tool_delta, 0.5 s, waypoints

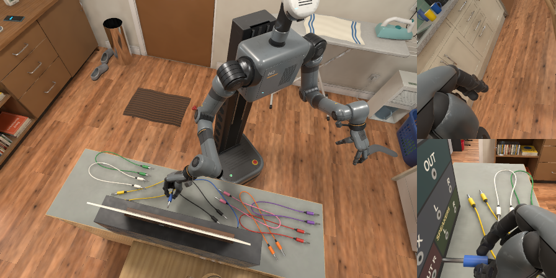R -116 965 305, -15 83 -53, -88 13 46, 2, tips 17 34 123, 25 59 124, 6 45 63, -14 43 56. L 709 912 508, 0 100 0, -50 0 87, 96, tips 17 13 122, 29 -106 123, 6 -107 125, -18 -107 121. Base. Camera 1076, 4 85 52, 100 -5 0

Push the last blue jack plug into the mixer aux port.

R505499505500500500498t502507498i499494498m500500500r500500500 L500500500 B500500500
